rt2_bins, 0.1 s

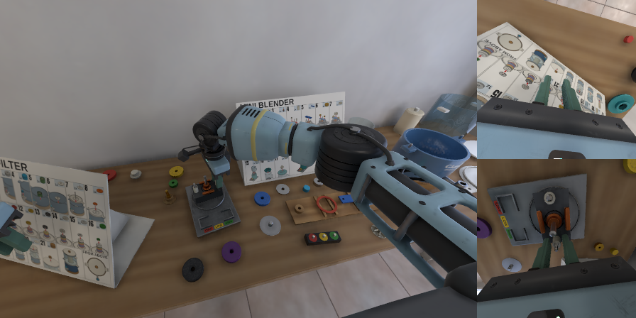R 607 -34 83, 0 0 -100, 96 27 0, 23. L 462 418 148, -1 0 -100, 0 100 0, 23. Base. Head -12 43. Camera 200 -18 560, 71 -16 -69, -21 -98 0

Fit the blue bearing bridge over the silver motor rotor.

0 128 128 138 128 128 128 201 128 128 128 128 128 128 201 128 128 128 128 128
